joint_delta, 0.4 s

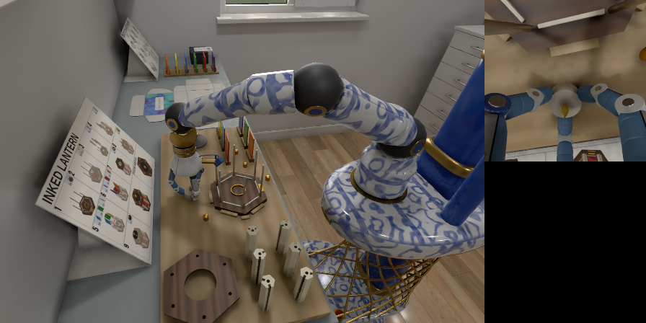R joints -14 56 -43 78 40 62 -85, 608 -105 43, 0 1 -100, 64 77 0, 32, tips 0 -25 145, 21 12 146, -20 11 145. Torso joints 495. Base. Camera 584 487 639, -17 -75 -64, -98 19 3

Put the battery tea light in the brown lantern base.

R485463465484484558510485t500510496i487493494m513493494 T499 B500500500
